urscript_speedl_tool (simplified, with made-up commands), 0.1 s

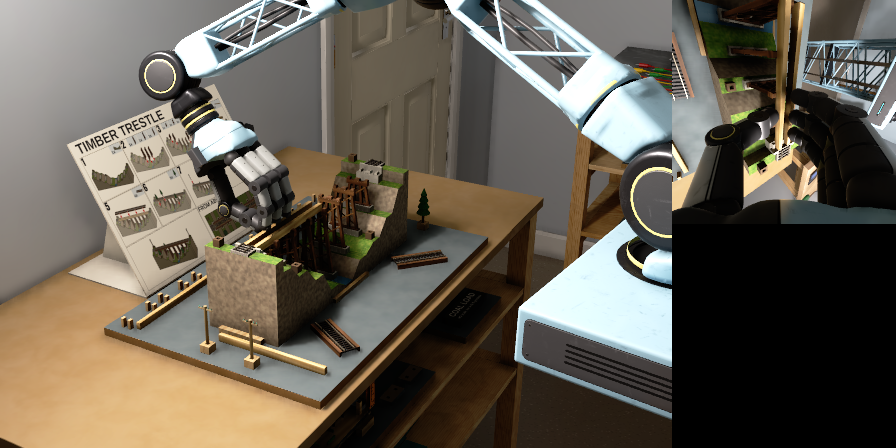R -121 648 1439, 55 77 -32, 67 -63 -39, 12, tips 0 -19 176, 30 16 178, 0 17 178, -30 17 178. Base. Camera 834, 0 42 91, 100 1 0

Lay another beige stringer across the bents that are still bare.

speedl(in_tool([0.000, 0.015, -0.020, 0.00, 0.00, 0.00]), a=5)
rq_move(234)
set_thumb([0.000, 0.000, 0.000])
set_index([0.000, 0.000, 0.000])
set_middle([0.000, 0.000, 0.000])
set_ring([0.000, 0.000, 0.000])
set_base([0.000, 0.000, 0.00])
